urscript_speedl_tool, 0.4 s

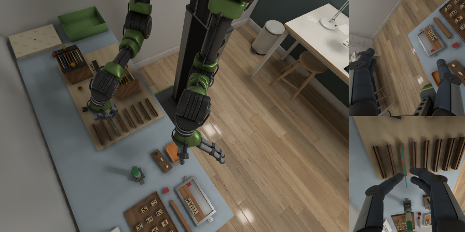R -239 767 337, 7 100 5, 84 -9 53, 13, tips 0 -16 146, 12 14 147, -12 15 146. L 148 599 110, 52 71 -46, -81 59 0, 126, tips 0 75 145, 12 -74 147, -12 -74 147. Base. Camera 917, 9 91 41, 100 -9 0

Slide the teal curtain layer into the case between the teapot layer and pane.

speedl(in_tool([0.001, -0.004, 0.027, 0.00, 0.00, -0.02]), a=5) # right
rq_move(228) # right
set_thumb([0.000, 0.000, 0.000]) # right
set_index([0.000, 0.000, 0.000]) # right
set_middle([0.000, 0.000, 0.000]) # right
speedl(in_tool([0.000, 0.000, 0.000, 0.00, 0.00, 0.00]), a=5) # left
rq_move(0) # left
set_thumb([0.000, 0.000, 0.000]) # left
set_index([0.000, 0.000, 0.000]) # left
set_middle([0.000, 0.000, 0.000]) # left
set_base([0.000, 0.000, 0.000])
